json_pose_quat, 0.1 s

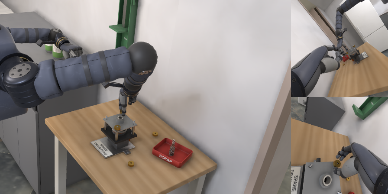R 542 -95 136, 1 0 -100, 55 83 0, 28, tips 15 25 124, 24 68 125, 6 68 125, -10 40 66, -21 39 59. L 501 223 200, 3 -64 -77, -3 77 -64, 0, tips 32 -78 95, 29 -109 121, 6 -40 64, -10 -38 59, -22 -37 55. Camera -302 -1082 958, 61 62 -50, 76 -64 12
{"right": {"position": [0.542, -0.095, 0.136], "rotation": [0.003, 0.289, 0.957, 0.000], "gripper": 0.028, "thumb": [0.015, 0.025, 0.124], "index": [0.024, 0.068, 0.125], "middle": [0.006, 0.068, 0.125], "ring": [-0.010, 0.040, 0.066], "little": [-0.021, 0.039, 0.059]}, "left": {"position": [0.501, 0.223, 0.200], "rotation": [0.008, -0.019, 0.941, -0.339], "gripper": 0.000, "thumb": [0.032, -0.078, 0.095], "index": [0.029, -0.109, 0.121], "middle": [0.006, -0.040, 0.064], "ring": [-0.010, -0.038, 0.059], "little": [-0.022, -0.037, 0.055]}}

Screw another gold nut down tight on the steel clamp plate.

{"right": {"position": [0.541, -0.096, 0.135], "rotation": [0.003, 0.236, 0.972, 0.000], "middle": [0.006, 0.068, 0.126], "ring": [-0.010, 0.040, 0.065], "little": [-0.021, 0.040, 0.059]}, "left": {"position": [0.501, 0.222, 0.200], "rotation": [0.008, -0.019, 0.941, -0.338], "thumb": [0.033, -0.079, 0.094], "index": [0.029, -0.110, 0.122], "little": [-0.021, -0.037, 0.055]}}
